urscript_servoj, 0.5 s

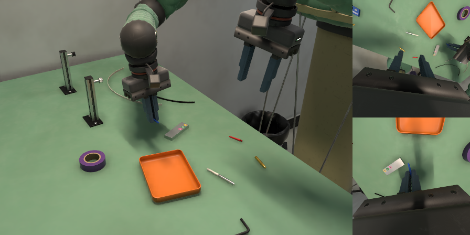R joints 41 33 -54 105 -122 99 -28, 695 -103 68, -7 10 -99, 99 -9 -8, 5. L joints 66 51 -71 126 75 -89 79, 633 160 252, 9 -14 -99, 15 -98 15, 42. Torso joints 791. Camera 1158 562 563, -54 -66 -53, -77 64 -1
servoj([0.7099, 0.5763, -0.9486, 1.8368, -2.1255, 1.7299, -0.4958]) # right
rq_move(244) # right
servoj([1.1490, 0.8982, -1.2472, 2.1917, 1.3070, -1.5482, 1.3871]) # left
rq_move(158) # left
set_torso([0.791])

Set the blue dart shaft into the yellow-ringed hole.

servoj([0.7388, 0.5015, -0.8067, 1.6944, -1.7253, 1.7101, -0.9526]) # right
rq_move(255) # right
servoj([1.0328, 0.8014, -1.1632, 2.1488, 1.1158, -1.2627, 1.7105]) # left
rq_move(219) # left
